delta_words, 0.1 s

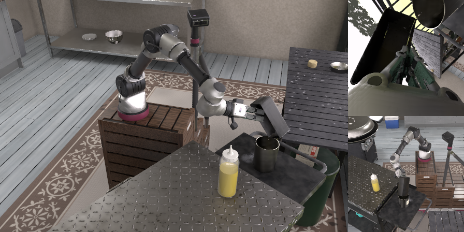R 354 831 1241, 93 34 17, -33 53 78, 3. Camera 1948, -1 56 83, 100 2 0

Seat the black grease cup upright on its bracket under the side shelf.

R right 0 tipaway 0 close 2
